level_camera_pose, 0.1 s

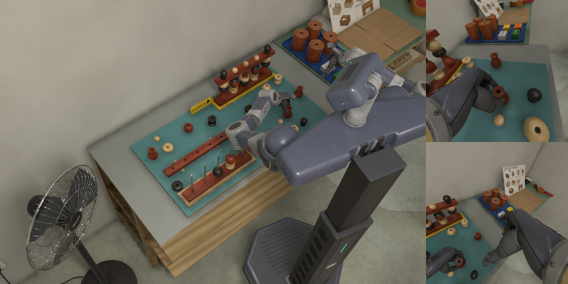R 508 1322 1332, -38 91 14, 36 0 93, 72, tips 15 -12 123, 15 106 124, 6 43 74, -10 40 66, -22 39 60. L 376 1581 1301, 39 91 -12, -28 0 -96, 9, tips 15 -29 124, 16 -64 125, 7 -44 67, -10 -40 60, -21 -40 54. Base. Camera 1650, 1 82 57, 100 -1 0
R627830583462591514536500593072t500500500i500500500m500500500r500500500l500500500 L594895575539591488472500404009t500500500i500500500m500500500r500500500l500500500 B500500500

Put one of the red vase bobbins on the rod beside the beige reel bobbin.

Rm500500501 L594895575539591488472500404000t502483495i502518494m500500496r500499498l500499497
